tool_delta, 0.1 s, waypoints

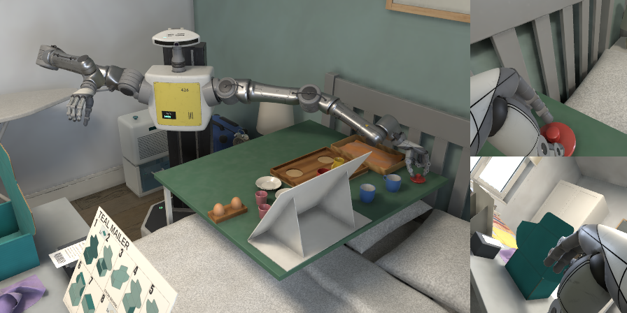R -615 716 1677, -6 81 -58, -10 -58 -81, 69, tips 12 8 134, 25 94 136, 7 93 135, -11 94 131. L 737 944 1624, 8 90 -44, -100 6 -6, 17, tips 15 -27 134, 16 -74 136, 7 -47 80, -10 -43 72. Base. Camera 978, -1 47 88, 100 1 0

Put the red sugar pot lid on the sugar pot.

R499500500500500500500t500500500i500500500m500500500r500500500 L499500503500499500499t500501499i500501499m500500500r500500500 B500500500
